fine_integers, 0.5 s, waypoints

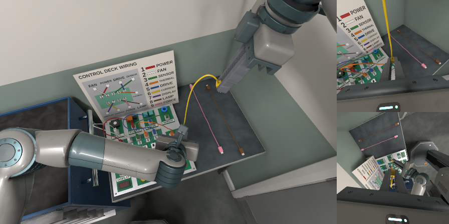R 590 -351 475, 6 26 -96, -97 23 0, 15. L 601 -261 183, 69 -20 -70, -28 -96 0, 11. Base. Camera 335 -225 805, 49 2 -87, -4 -100 -5
58963,-35133,47535,-18132,22949,2481,1471,60063,-26106,18331,27711,-3927,11649,1077,0,0,0

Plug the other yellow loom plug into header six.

56801,-33207,42563,-18616,22016,3041,0,54486,-25469,19762,28052,-3022,11766,0,-13,14,3
